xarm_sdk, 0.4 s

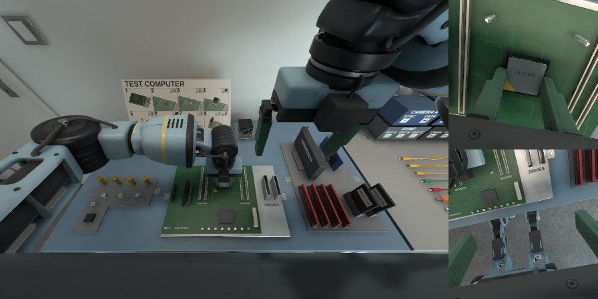R 345 -120 334, 0 0 -100, 0 -100 0, 110. L 439 1 32, -1 0 -100, 0 -100 0, 38. Base. Head 0 50. Camera 180 0 525, 64 0 -77, 0 -100 0
right.set_servo_cartesian([345.2, -119.7, 333.5, -180.0, -0.1, 0.0])
right.set_gripper_position(850)
left.set_servo_cartesian([439.4, 1.5, 31.7, 179.9, 0.5, -0.2])
left.set_gripper_position(292)
base.move(0.0, 0.0, 0.0)
head.move(0.0, 50.1)

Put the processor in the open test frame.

left.set_servo_cartesian([439.3, 1.5, 30.3, 179.9, 0.5, -0.2])
left.set_gripper_position(408)
base.move(-0.1, -0.1, 0.0)
head.move(0.1, 50.1)
